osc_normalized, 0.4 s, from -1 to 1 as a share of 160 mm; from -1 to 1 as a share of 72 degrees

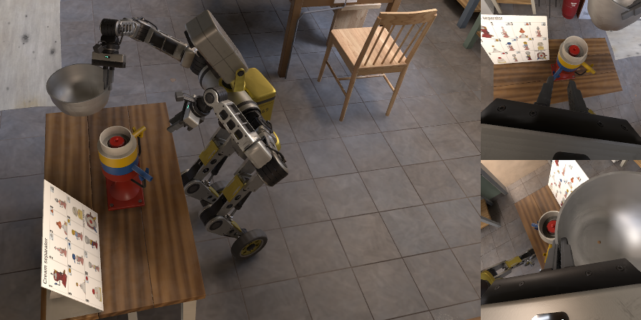R 472 -158 487, 33 51 -79, 84 -54 0, 4. L 350 133 506, 54 -40 -74, -59 -81 1, 28. Base. Camera 802 1161 1643, -39 -53 -76, -86 50 9

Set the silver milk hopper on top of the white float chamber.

[-0.022, 0.044, 0.022, 0.000, -0.007, 0.014, 1.00, 0.000, 0.000, 0.000, 0.000, 0.000, 0.000, 0.50, 0.000, 0.000, 0.000]
